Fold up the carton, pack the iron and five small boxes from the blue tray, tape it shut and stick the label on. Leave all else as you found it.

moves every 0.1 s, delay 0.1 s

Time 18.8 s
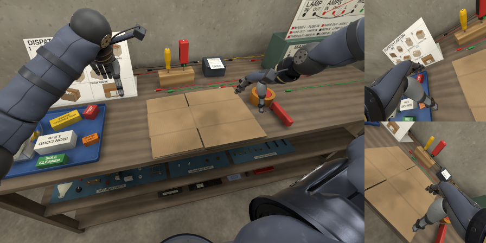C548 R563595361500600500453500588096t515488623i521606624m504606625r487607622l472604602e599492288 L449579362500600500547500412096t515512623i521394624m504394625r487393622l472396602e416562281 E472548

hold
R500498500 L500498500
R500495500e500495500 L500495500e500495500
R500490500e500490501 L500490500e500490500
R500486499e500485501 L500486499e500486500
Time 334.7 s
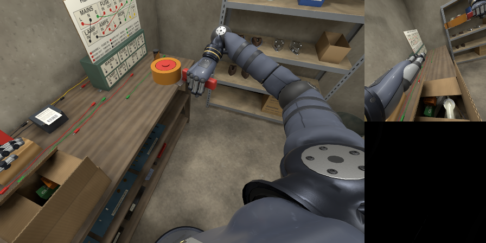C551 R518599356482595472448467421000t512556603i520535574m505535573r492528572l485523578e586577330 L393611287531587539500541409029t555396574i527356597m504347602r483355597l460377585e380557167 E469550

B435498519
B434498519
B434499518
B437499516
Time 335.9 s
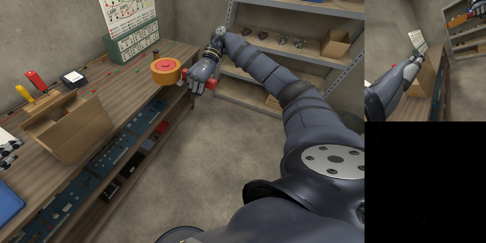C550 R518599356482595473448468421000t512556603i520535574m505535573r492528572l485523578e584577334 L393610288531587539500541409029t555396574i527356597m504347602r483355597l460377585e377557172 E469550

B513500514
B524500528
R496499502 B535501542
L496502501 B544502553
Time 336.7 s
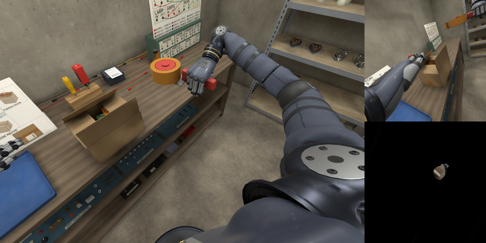C550 R517599356482594473448467421000t512556603i520535574m505535573r492528572l485523578e584577333 L392610287531587539500541409029t555396574i527356597m504347602r483355597l460377585e377557171 E469550

R498498499 B561504571
B558504568
B552503562
B545503553
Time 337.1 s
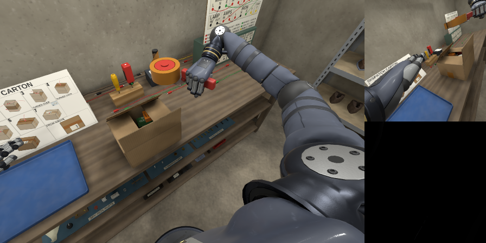C551 R517599356483595473449467421000t512556603i520535574m505535573r492528572l485523578e584577332 L393610287531587539500541409029t555396574i527356597m504347602r483355597l460377585e378557170 E469550

R503497497 B537502543
B528501531
L502498498 B516501518
R504498498502501502500 L503498499
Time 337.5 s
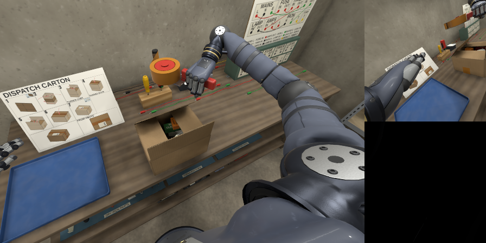C551 R518599356483595473449468421000t512556603i520535574m505535573r492528572l485523578e585577333 L393611287531587539500541409029t555396574i527356597m504347602r483355597l460377585e379557170 E469550

R505497497 L504498498
hold
hold
hold
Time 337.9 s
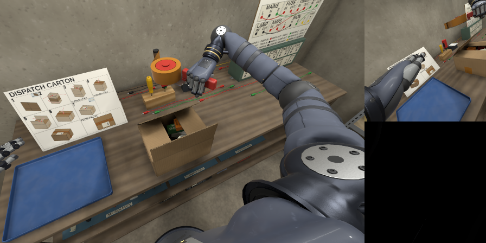C550 R518599356482595473448468421000t512556603i520535574m505535573r492528572l485523578e584577333 L393610288531587539499541409029t555396574i527356597m504347602r483355597l460377585e377558172 E469550

hold
hold
hold
hold
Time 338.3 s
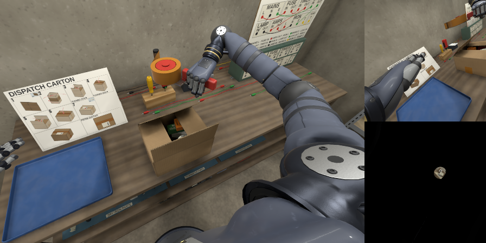C551 R518599356482595473448468421000t512556603i520535574m505535573r492528572l485523578e585577332 L393611287531587539500541409029t555396574i527356597m504347602r483355597l460377585e378557171 E469550

hold
R492500501500512501500 L521503508505505494500 B500500500
R484502501498525500500 L542506517509511489500
R483502500498529500500 L551508520509511490500
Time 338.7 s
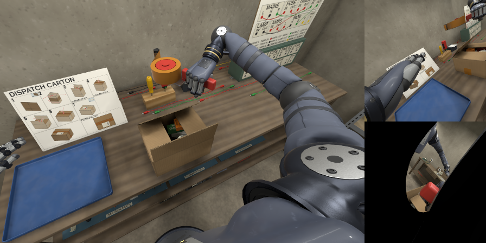C550 R515600356480595474438468428000t512556603i520535574m505535573r492528572l485523578e589578331 L400611290538583541497545411029t555396574i527356597m504347602r483355597l460377585e377562175 E469550

R483502500498529501500 L552507520508509493500e500539521
R482502500498529501500 L551505520507507496500e503541522
R481501500499529500500 L550506520506505498500e502532527
R481501501499530500500 L551505520506504500500e499520532
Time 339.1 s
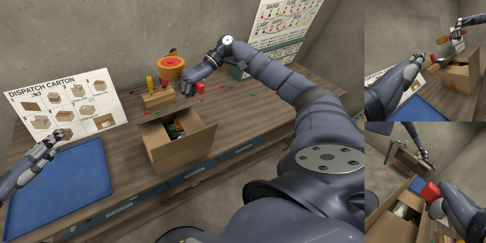C551 R508601357473594479416466459000t512556603i520535574m505535573r492528572l485523578e595577326 L420614298551574544491555417029t555396574i527356597m504347602r483355597l460377585e377575182 E469550

R482502501499530500500 L551505520506503502500e497511538
R483502500499528500500 L551504520506502504500
R483501500499527500500 L549504519506501505500
R483502501499528500500 L549504519506499507500e498488561
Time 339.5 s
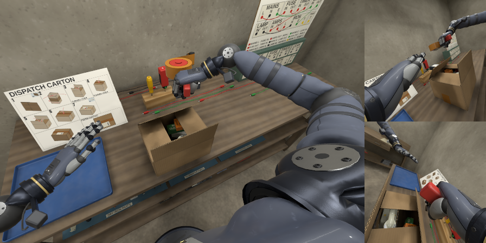C550 R500603357468594487405468500000t512556603i520535574m505535573r492528572l485523578e602574322 L443616308551572547486562423029t555396574i527356597m504347602r483355597l460377585e375580200 E469550

R484501502499529500500 L551505520505497509500e505491567
R487500504499529502500 L551506520505495511500e515497570
R492498508499528504500 L552506519505494513500e524503569
R499497513498527507500 L553505520506494513500
